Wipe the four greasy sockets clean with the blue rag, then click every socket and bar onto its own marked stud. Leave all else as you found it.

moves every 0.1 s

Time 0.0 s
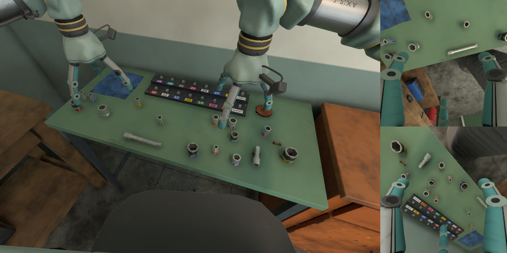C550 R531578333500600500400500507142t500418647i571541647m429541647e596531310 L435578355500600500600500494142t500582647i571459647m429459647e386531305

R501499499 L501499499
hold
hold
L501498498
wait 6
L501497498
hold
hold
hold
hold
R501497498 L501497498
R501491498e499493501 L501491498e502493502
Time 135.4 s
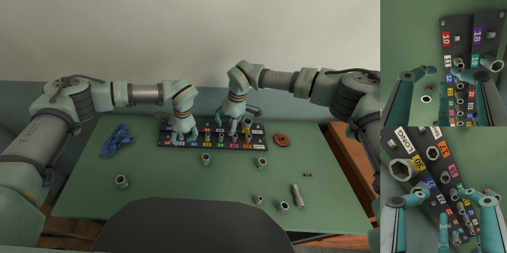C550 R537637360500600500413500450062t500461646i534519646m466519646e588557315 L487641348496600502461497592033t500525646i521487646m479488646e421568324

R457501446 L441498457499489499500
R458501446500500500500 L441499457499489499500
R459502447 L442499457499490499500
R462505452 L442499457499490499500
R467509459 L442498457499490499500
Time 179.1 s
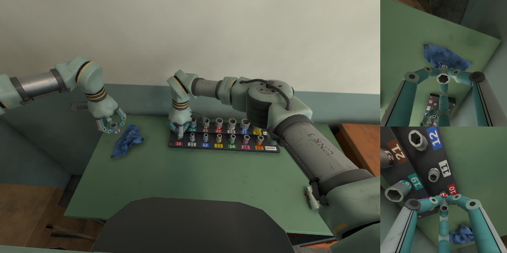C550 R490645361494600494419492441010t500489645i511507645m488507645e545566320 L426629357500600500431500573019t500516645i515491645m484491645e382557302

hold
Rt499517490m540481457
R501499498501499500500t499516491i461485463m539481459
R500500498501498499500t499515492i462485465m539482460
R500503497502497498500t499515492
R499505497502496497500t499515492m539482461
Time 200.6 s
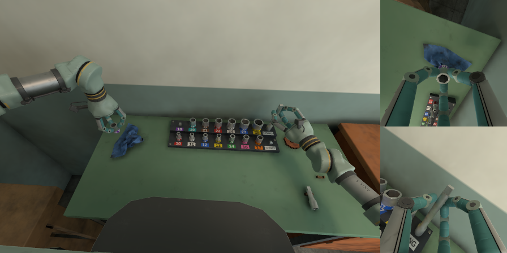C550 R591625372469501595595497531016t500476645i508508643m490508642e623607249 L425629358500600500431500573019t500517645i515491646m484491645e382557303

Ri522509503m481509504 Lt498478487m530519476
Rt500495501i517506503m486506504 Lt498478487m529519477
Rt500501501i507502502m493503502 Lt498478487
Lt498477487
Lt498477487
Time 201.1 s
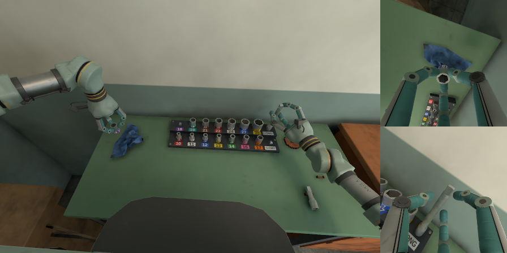C550 R591625372469501595595498532044t500470647i526515647m475515646e623608249 L425629358500600500431500573019t500517645i515491646m484491645e382557303

Lt498477487
Lt498478487
Lt498478488m529519478
Lt498478487
R501497496 Lt498478487m529519477
R503496490 Lt498478488i475514483
R506494480498500499500 Lt498478487
R511493465492500497500 Lt498478487
R513494454483500494500 Lt498478487
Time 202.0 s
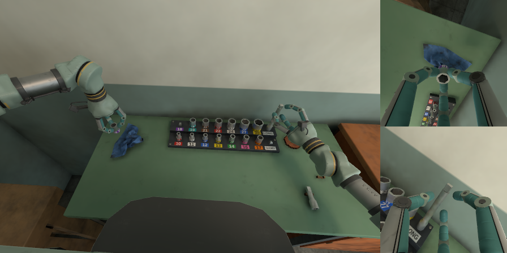C550 R593624367469504595595497531043t500470647i526515647m475515646e626606244 L425629357500600500431500573019t500517645i515491646m484491645e382557303

R513498451471499490500e531459467 Lt498477487i474515482m530520476
R511503454462499487500e535444485 Lt498477487
R510507458456500485500e536431505 Lt498477487m529519477
R510510460452501484500e530433519 Lt498477487m528519478
R511511459451501483500 Lt498478487
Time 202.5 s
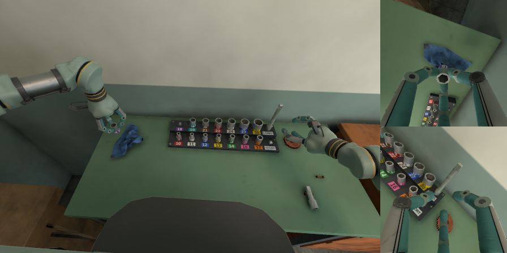C550 R597627350473553581594498533043t500470647i526515647m474515646e638586237 L425629358500600500431500573019t500517645i515491646m484491645e382557303

R512511459451500483500 Lt498478487
R511512458451500484500 Lt498478487m529519477
R510513456450501485500 Lt498477487m530519476
R510514453449502486500 Lt498477487
R512517447454508493500 Lt498477487m529519477
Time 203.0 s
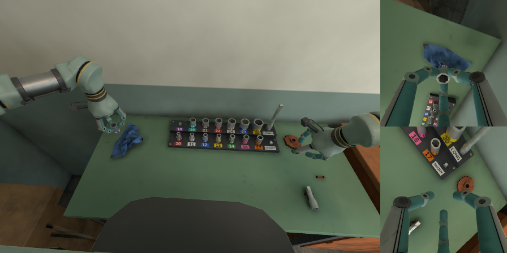C550 R603634332491595528594499533043t500470647i526515647m474515646e640576252 L425628358500600500431500573019t500517645i515491646m484491645e382557303

R515520440463516503500 Lt498477487m529519478
R517523434475525510500 Lt498478487
R519524432484530515500 Lt498478487
R516522442490527513500 Lt498478488i474514483
R512518459494520510500 Lt498478487m529519477
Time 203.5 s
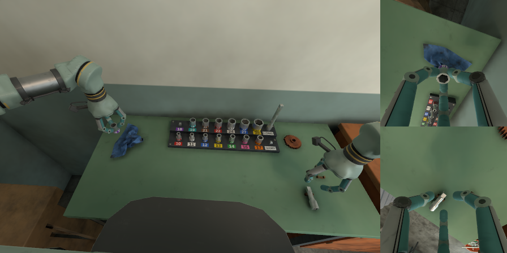C550 R609643306482598495598518501043t500470647i526515647m474515646e642570243 L425628357500600500431500573019t500517645i515491646m484491645e381557303

R506513478497512506500 Lt498478487
Lt498478487m529519478
Lt498478487m529519477
Lt498477487i474515482
Lt498477487
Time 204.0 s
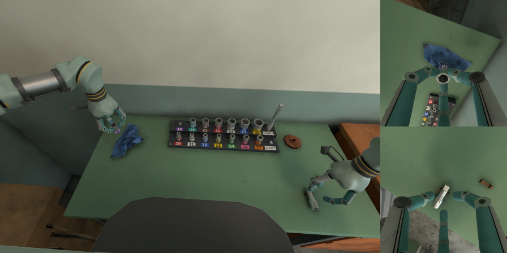C550 R611647301477597494597523490043t500470647i526515647m474515646e643568239 L425629358500600500431500573019t500517645i515491646m484491645e382557303

Lt498477487
Lt498478487m529519478
Lt498478487
R498503499500499499500 Lt498478488
R496508499501498499500 Lt498478487m529519477
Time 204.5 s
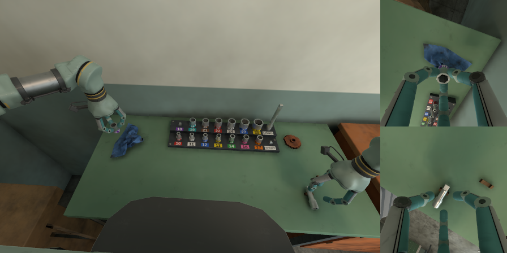C550 R611647301477597495597523490043t500470647i526515647m474515646e643568239 L425628358500600500431500573019t500517645i515491646m484491645e381557303

R495515499 Lt498478487
R496521498 Lt498478487
R498521498 Lt498478487
R500517498 Lt498477487
R500510499 Lt498477487
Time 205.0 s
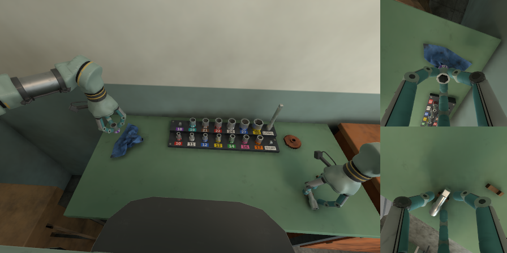C550 R610654301477597495597522492043t500470647i526515647m474515646e642572240 L425628358500600500431500573019t500517645i515491646m484491645e381557303

Lt498477487
Lt498477487
Lt498478487m529519478
Ri501501501 Lt498478487
Lt498478487
Rt500505500i497498501m504498501 Lt498478487m529519477
Lt498478487
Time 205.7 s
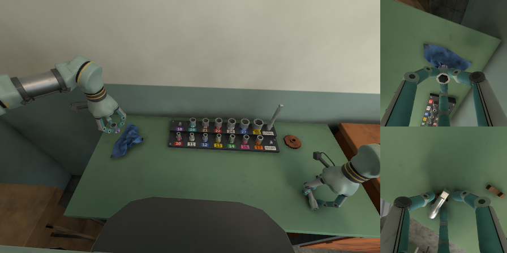C550 R610656301478597495597522492040t500472647i524514646m476514647e642573240 L425628358500600500431500573019t500517645i515491646m484491645e382557303

Rt500505500i496498500m504498500 Lt498477487
R499501498t500505500i496498500m505497500 Lt498477487
Rt500505500i496498500m505497499 Lt498477487
Rt500505500i496498500m505497500 Lt498477487m529519478
Rt500506500i496498501m505497500 Lt498478487
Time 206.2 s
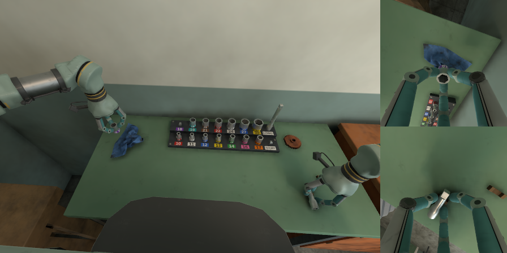C550 R610656301477597495597522492026t500479647i519511646m482511647e642573240 L425629358500600500431500573019t500517645i515491646m484491645e382557303

Rt500506499i496498500m504497500 Lt498478487
Rt500506499i496498500m505497500 Lt498478487
R501500499t500507500i495497500m501499500 Lt498478487m529519477
Rt500501499 Lt498478487
Rt500501499i495497500 Lt498477487
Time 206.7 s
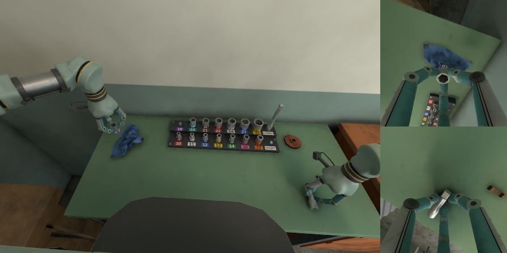C550 R610655301477597495597522492020t500481648i514509647m485510647e642573241 L425629358500600500431500573019t500517645i515491646m484491645e382557303

Ri494496499m500499499 Lt498477487m529520477
Ri496497499 Lt498477487
Rt500519491i479487486m522487487 Lt498477487m529519478
Rt500533479i465479467m537479468 Lt498478487m528519478
Rt500541469i459475451m541476455 Lt498478487
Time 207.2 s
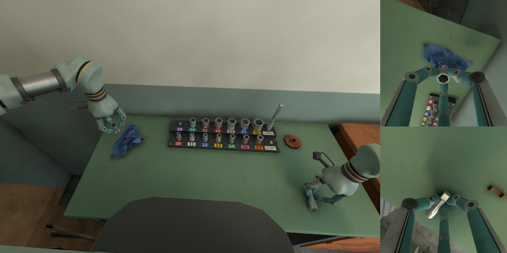C550 R610656301477597495597522492010t500483646i509507646m492506644e642573241 L425629358500600500431500573019t500517645i515491646m484491645e382557303

Ri460474452m536477461 Lt498478487
Lt498478487m529519477
Rt500538471 Lt498477487m530519477
R501501498 Lt498477487
Lt498477487m529519477
Lt498478487m528519478
Lt498478487
Ri462473452m535476461 Lt498478487
Lt498478487m529519477
Lt498477487
Lt498477487
Lt498477487
Lt498477487m529519478
Ri462472452m534476462 Lt498478487
Lt498478487m528519478
Lt498478487
R500496498 L502495499t498478487m529519477
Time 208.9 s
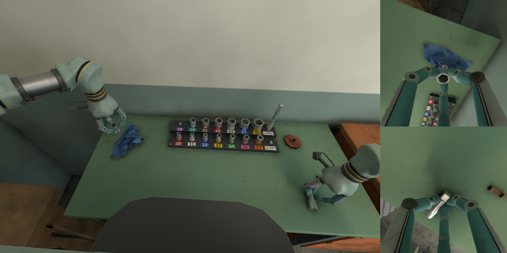C550 R610656301477597495597522492010t500483646i509507646m492506644e642573241 L425629358500600500431500573019t500517645i515491646m484491645e382557303

R500489498 L504489500t498477487
R499476502501496498500m533476463 L516489504t498477487
R497460508502490496500 L532494510t498477487
R491452520505478492500 L548502515t498478487m529519478
R485458532508464488500t501536474i467471459m526476471 L558508518t498478487
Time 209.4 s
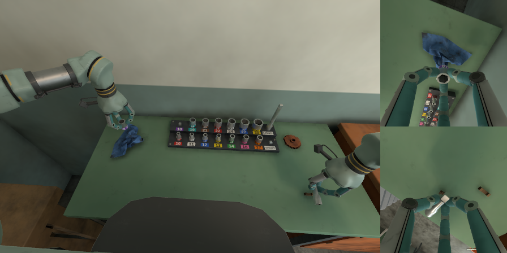C550 R608645304483598495598517506007t500483645i507508645m495507643e643570242 L435627361500600500431500573019t500517645i515491646m484491645e387557308

R480468543516459488500t501532479i472473468m520479479 L562511520500500501500t498478487
R479477548527461492500t501534477i470472464m522478476 L564512521t498478487
R482484544535472501500t501539470i467471458m526476471 L559510520t498478487
R486491534538484509500t501541467i466470455m527475469 L553508516t498478487
R489495525537494515500t501539470 L546506512t498478487m529519477
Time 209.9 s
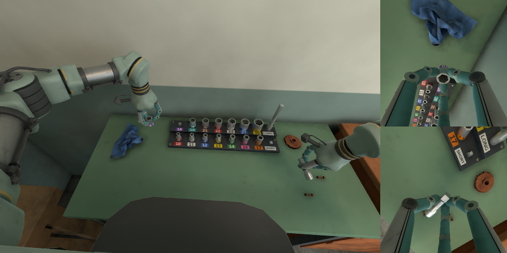C550 R601638322485595527587500550007t500483645i507508645m496507643e642571244 L459632369499600500431499573019t500517645i515491646m484491645e407561320

R490498522536500518500t501538470m526475469 L544506511t498478487
R490499524537503519500t501538470m526475470 L543507513t498478487
R489500526537504519500e499511478 L544508515t498477487
R486500528536507516500t501539470i467469455m525475471e491538479 L540507514t498477487
R485500528533510512500e479569475 L536506512t498477487
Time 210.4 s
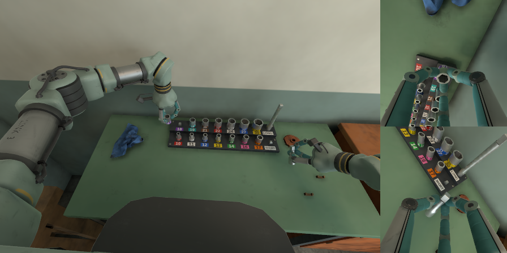C550 R596637335467565569589496545007t500483645i507507645m495506643e643571234 L477635375499600500431499573019t500517645i515491646m484491645e425564326

R485500527530514509500e464593471 L532505510500500501500t498478487m529519478
R487500527528516506500t501539470m524475472 L529505508t498478487m528519478
R488500527528518505500 L522505505t498478487
R487501529527519505500 L515506503501500500500t498478487m529519477
R487502528526518504500t501539470i468468456m523474473 L509506502t498478487
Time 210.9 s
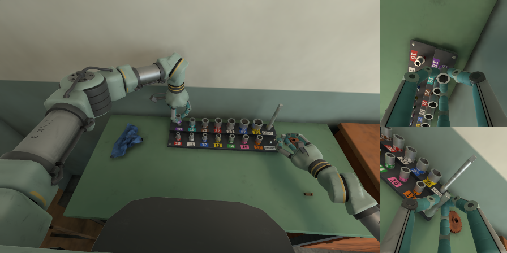C550 R591637348481530594597491522007t500483646i507507645m495506643e622610224 L487638378498600500432499573019t500517645i515491646m484491645e439565328

R488504523520515503500 L504504501t498477487
R491506516514510502500 Lt498477487
R495506508508506501500t501539469m522474474 Lt498477487
Lt498478487m529519478
R499500500 Lt498478487
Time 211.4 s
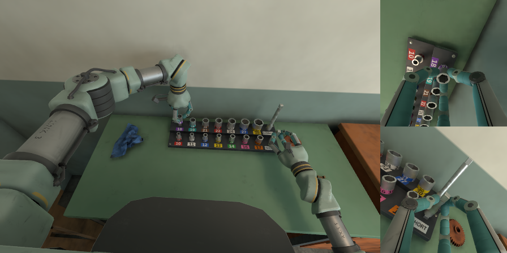C550 R590639353492514599599491509007t500483646i506507645m495506643e599630224 L488639378498600500431498573019t500517645i515491646m484491645e441566328

Rt501539469m521474475 L500498498t498478487
Lt498478487
Lt498478487
Lt498478487
Rt501540469i469469457m520473475 Lt498478487
Rt501540469m520473476 L497499499t498478487
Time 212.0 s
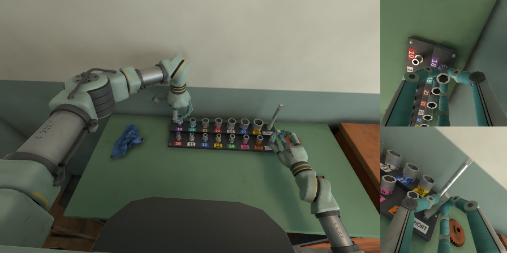C550 R589639353492513599599491509007t500482646i506507644m495506643e598630224 L488639379498600500431498573019t500517645i515491646m484491645e441566328

R498497499t501540469 L496499499t498478487
Rt501540469i469469458 Lt498478487
Rt501540469m519472476 Lt498478487
Rt501540468 Lt498478487
Rt501540468 Lt498478487
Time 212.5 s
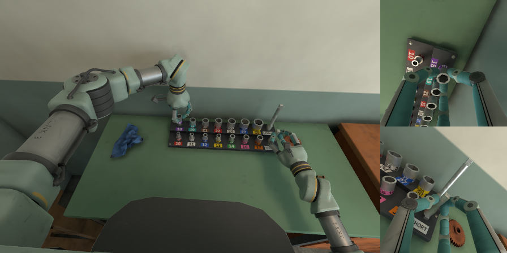C550 R589639353492513599599491509007t500482646i506507644m495505643e598630224 L488639379498600500431498573019t500517645i515491646m484491645e441566328

Rt501540468 Lt498478487
Rt501540468 L499499499t498478487
R500499500498499499500t501540468i470469459 L501502498499500501500t498478487
R500500501497498498500t501540468e507496506 L502507498t498478487
R501500502495497497500t502540468 L502511497t498478487
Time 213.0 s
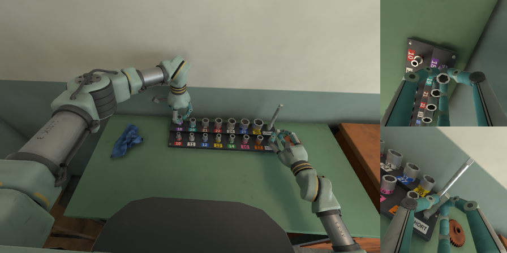C550 R589639354491516598599490510007t500482646i506507644m494505643e599630225 L488641379497600499431499573019t500517645i515491646m484491645e442567328

R501501502495497497500t502540468 L501514498t498478487
R501502501496498497500t502540468e507496508 L499515498t498478488
R500505500t502540468 L499515498t498478487
R499509500498499499500t502540468e496503504 L498517498t498477487i474515482m531520476
R499512500t502541468 L498518498t498477486i473515481
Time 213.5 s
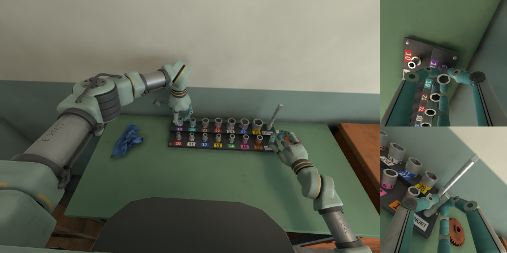C550 R590641355489520597598487513007t500482646i506507644m495505643e601628228 L488644380497600500431498573019t500517645i515492645m484491645e444569329

R499514501t502540468m519472477 L499518498t500474484i469518476m531517477
R499515501500500500500t502540468 L499516497t500473483i468518475m532518475
R499516500t502541468m518473477e494504501 L499507498t500471482i465520472m533519473
R499518500t502541467 L499502498t500470480i463521469m536521470
Rt500539471i463476455m533478459 L499499498t500469479i463521468m536521469
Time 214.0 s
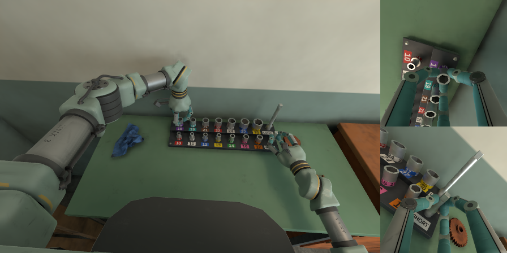C550 R590643356489518598598487513007t500482645i506507644m496505642e600629229 L489645380497600500431498573019t500517645i515492645m484491644e446570329

L500496499
R500510500e493504500 L500496499
R501503500m532477461e492504500
R501500500e491504501
R501497500e493503502 Lt500470480m536521469
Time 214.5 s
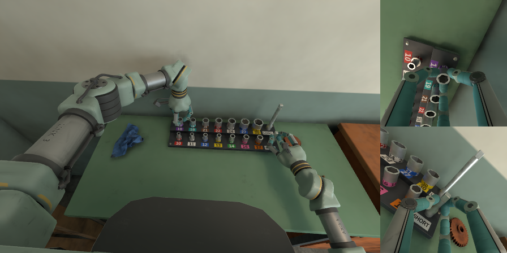C550 R590643355489520597598488514007t500483645i505508644m496506642e598631227 L488644379497600499431498573019t500516645i515491645m484491645e445570328

hold
Li464521469m536521470
Rt500538472
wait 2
R500497500 Lt500471481m535521470
R500496500
Li465520470m535520471
hold
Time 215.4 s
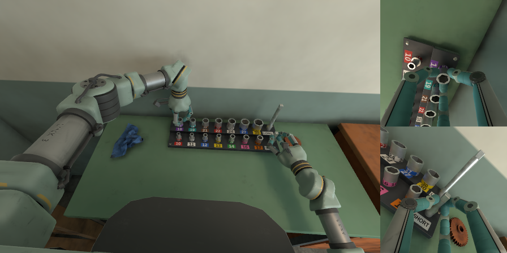C550 R589643354489521597598488514007t500483645i505508644m496506643e597631226 L488644379497600499431498573019t500516645i515491645m484491645e444570328

hold
Rt500521489i478484482m520486483 Lt500484492i480512488m520512488
R500497500t500500499i499500500m501500500 Lt500501500i499500500m500501500
Rt500499500i501501500m499501500 Lt500502500i501499500m499500500
Rt500498500i502501500m498501500 Lt500502500i502499500m498499500
R500498501t500498500i502501499m497502500 Lt500502499i502499499m498498499
Rt500492500i511505500m489505501 Lt500508500i507496500m493496500
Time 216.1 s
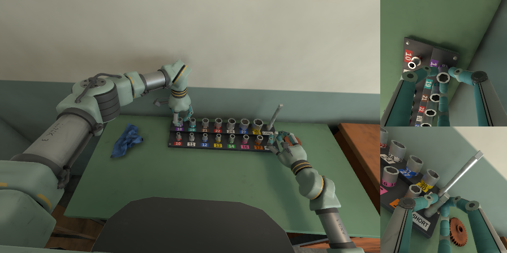C550 R590643354489520597598488514013t500479646i508510645m493507643e597631226 L488644379497600499431498573025t500520646i518490646m482489645e444569328

Rt500486501i516506501m481509503 L499500498t500511501i510494500m491495501
Rt500486501i516505502m483507503 Li508495501
Rt500495500i511503501
Rt500502500i506501501
Rt500505500 Lt500501500
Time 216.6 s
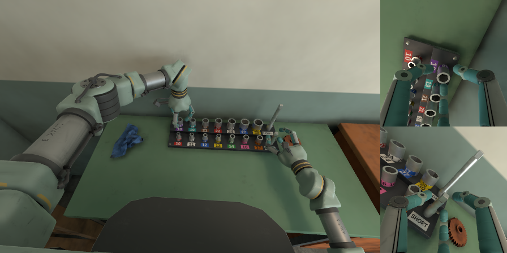C550 R590643355489520597598488513045t500466646i525515646m475515646e597631226 L488644379497600499431498573045t500531646i527485646m474485646e444569328

L499498498m498498501
hold
Lm498498501
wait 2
R499496496 L499494499
R500494491 L499486499m499498500
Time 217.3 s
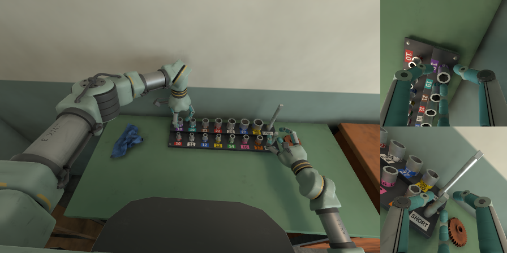C550 R590643354489520597598488514044t500470646i526515647m474515646e597631226 L488643379497600499431499573047t500531646i527485646m472484647e443569328

R501490481 L497472498
R502485469 L494457496m501500500
R503477462 L483451491m501501500
R503468461e502494467 L468455484
R502460465e503493472 L454466477
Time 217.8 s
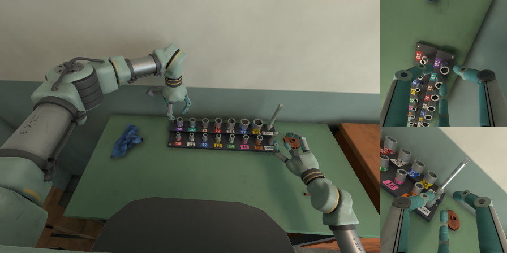C550 R591635342489521597598488513044t500470646i526515647m474515646e597629216 L483628376497600500432498573047t500531646i527485646m473484647e435560329

R501454470 L446475473
R500457476 L449481475
R501465482 L458485480
R501478489 L472490486
R501488494
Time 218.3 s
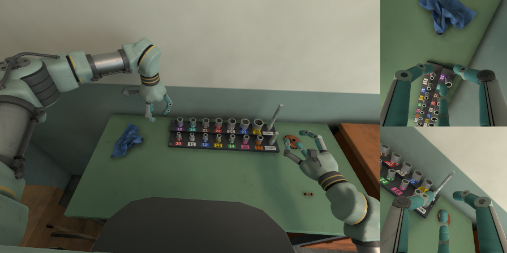C550 R592621334489521597598487514044t500470646i526515647m474515646e600626209 L466621368497600500431498573047t500531646i527485646m473484647e413554324

hold
L499498498
hold
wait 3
R500499498
hold
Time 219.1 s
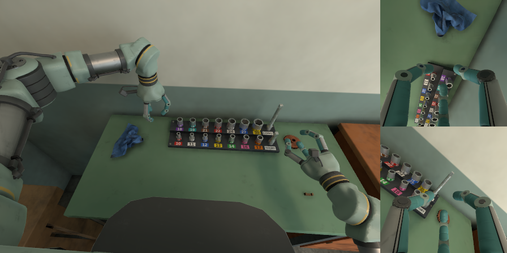C550 R592621334489520597598487514044t500470646i526515647m474515646e600626208 L465621368497600499431498573047t500531646i527485646m473484647e413554324

hold
R500499499
hold
hold
hold
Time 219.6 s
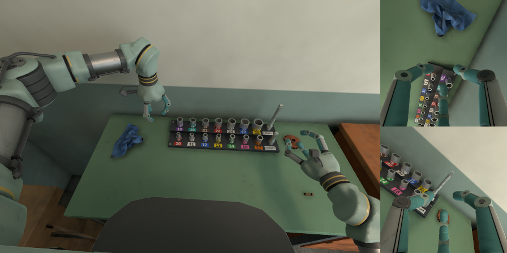C550 R592621334489521597598488513044t500470646i526515647m474515646e600626208 L465621368497600499431498573047t500531646i527485646m473484647e413554324

hold
hold
hold
hold
hold
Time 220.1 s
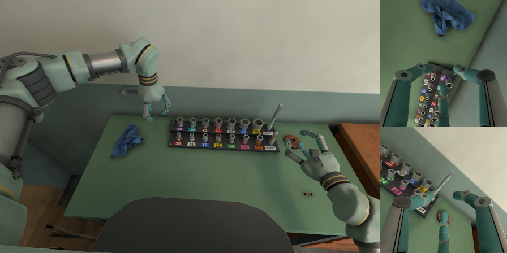C550 R592621334489521597598488514044t500470646i526515647m474515646e600626208 L465621368497600499431498573047t500531646i527485646m473484647e413554324

done
